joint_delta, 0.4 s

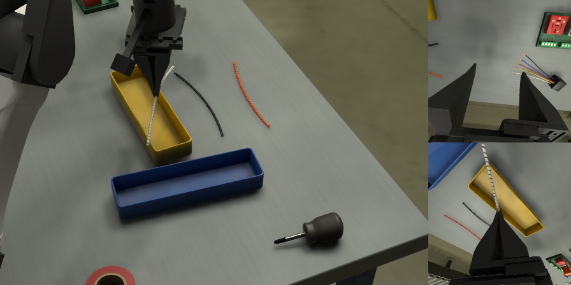R joints 47 41 54 81 90 -21, 358 -10 912, 4 3 -100, -93 38 -2, 1. L joints 0 28 73 83 88 2, 398 291 930, -6 -4 -100, -4 100 -4, 75. Camera 223 -795 1553, 20 70 -69, 96 -27 0

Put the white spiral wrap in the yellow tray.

R541539458507500387499
